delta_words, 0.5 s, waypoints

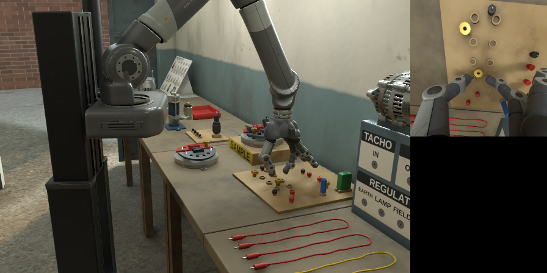R 242 479 1207, -1 100 0, 93 1 38, 31, tips 0 -28 176, 30 122 160, 0 26 178, -30 120 162. Base. Camera 1353, 0 29 96, 100 1 0

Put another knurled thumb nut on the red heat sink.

R left 1 down 9 away 1 tipright 1 close 1t500501500i500504496m500500500r500505495 B500500500
